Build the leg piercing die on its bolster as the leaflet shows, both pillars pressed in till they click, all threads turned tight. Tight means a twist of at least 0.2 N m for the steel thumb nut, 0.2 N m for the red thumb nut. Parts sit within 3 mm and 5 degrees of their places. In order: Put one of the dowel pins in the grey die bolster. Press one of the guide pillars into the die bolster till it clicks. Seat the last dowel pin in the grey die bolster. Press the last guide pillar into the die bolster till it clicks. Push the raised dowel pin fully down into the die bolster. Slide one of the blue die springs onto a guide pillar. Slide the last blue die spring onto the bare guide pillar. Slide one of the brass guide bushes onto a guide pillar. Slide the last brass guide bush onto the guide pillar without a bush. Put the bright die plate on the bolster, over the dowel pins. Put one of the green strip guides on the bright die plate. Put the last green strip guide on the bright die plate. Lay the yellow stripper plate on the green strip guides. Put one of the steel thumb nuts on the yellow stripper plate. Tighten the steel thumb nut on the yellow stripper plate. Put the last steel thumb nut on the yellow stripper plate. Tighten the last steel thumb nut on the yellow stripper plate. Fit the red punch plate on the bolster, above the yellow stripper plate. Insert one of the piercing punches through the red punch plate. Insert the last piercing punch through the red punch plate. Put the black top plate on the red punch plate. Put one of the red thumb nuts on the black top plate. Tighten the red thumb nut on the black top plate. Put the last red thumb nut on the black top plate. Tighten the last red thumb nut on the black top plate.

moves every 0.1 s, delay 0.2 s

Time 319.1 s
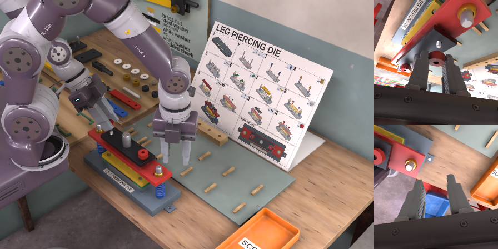C538 R492696465500600500598500483036e445588463 L449702506550585485529500596025e374601524

L499505501499499500500
L500509501
L500510501
L499508501
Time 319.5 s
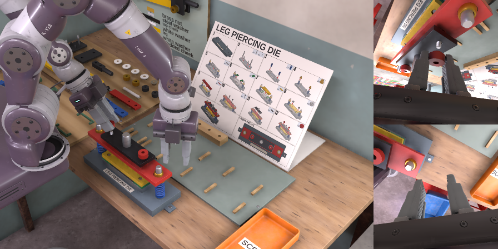C538 R492696465500600500598500483036e445588463 L449703506550585485529500596025e374602524

L498504501
hold
hold
L499500500500500500511
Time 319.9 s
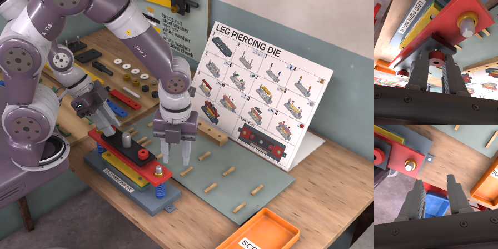C538 R492696465500600500598500483036e445588463 L449706506550585485528500596025e374605524

hold
hold
hold
L499499501500500501500
